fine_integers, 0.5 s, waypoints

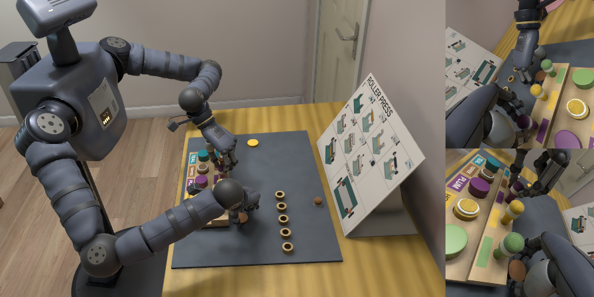R 530 -161 22, 0 0 -100, 16 99 0, 31, tips 15 24 124, 24 69 125, 6 70 125, -10 42 57, -22 41 51. L 459 -33 94, 0 0 -100, -87 49 0, 19, tips 13 -28 124, 24 -64 125, 3 -60 124, -10 -43 56, -22 -42 51. Base. Camera 679 -893 848, -19 77 -61, 98 17 -9
52983,-16098,2241,2585,31279,21,3102,1509,2374,12405,2378,6931,12524,606,7021,12485,-959,4156,5690,-2166,4145,5138,45868,-3291,9435,15877,-27075,6,1935,1343,-2792,12408,2375,-6405,12526,297,-6049,12446,-992,-4336,5574,-2183,-4155,5102,0,0,0

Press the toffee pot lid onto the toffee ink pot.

52868,-15950,7577,2592,31285,13,1586,1709,4974,11605,2186,5629,12196,599,5623,11981,-1063,4246,5632,-2128,4111,5175,46119,-2384,11016,15529,-27271,-32,4662,1441,-1550,12385,2377,-7740,12527,590,-7722,12553,-979,-4065,6065,-2089,-3935,5618,-5,0,2
